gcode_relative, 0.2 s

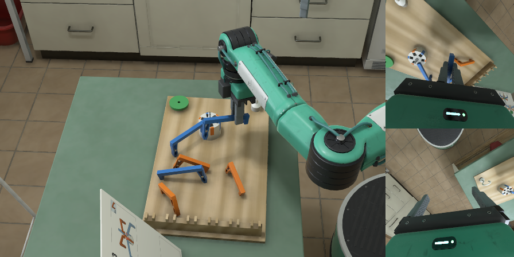R 498 20 1118, 0 0 -100, 0 100 0, 110. L 557 394 993, -6 13 -99, -70 70 14, 11. Camera 193 1358 2032, 31 -62 -72, -91 -42 -3

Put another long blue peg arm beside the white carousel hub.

T1 G91 G1 X-0.6 Y0.0 Z0.2
T2 G91 G1 X32.4 Y-22.2 Z10.8 A-2.3 B2.4 C-22.0 S0.0
